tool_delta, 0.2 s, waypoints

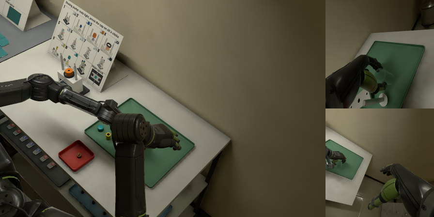R 61 790 557, 0 100 0, 76 0 65, 96, tips 15 -12 123, 21 106 124, 4 106 125, -13 107 122, -28 104 102. L 10 1150 839, 0 100 0, -96 -1 -28, 39, tips 15 -19 124, 24 -73 125, 7 -73 125, -10 -40 63, -21 -39 56. Base. Camera 2017, 8 74 67, 99 -11 0

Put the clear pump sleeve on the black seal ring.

R500500500500500500500 L500500500500500500485t501489498i499507499m500506499r500500498l501500498 B500500500
